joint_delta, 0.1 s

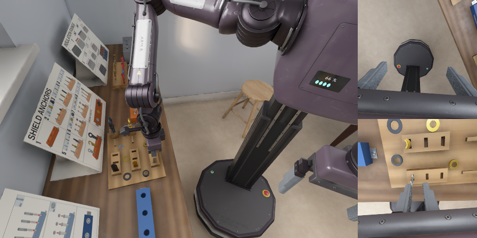R joints 48 97 -92 115 -47 -13 -26, 256 -444 95, 0 0 -100, -78 -63 0, 20. L joints 153 -1 -131 115 -27 43 -153, 376 -19 385, 0 0 -100, 0 -100 0, 110. Torso joints 821. Base. Camera 593 -226 730, -63 -22 -75, -39 92 5

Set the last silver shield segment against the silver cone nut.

R499473502487496494520500 L501500501501500500501500 B500500500
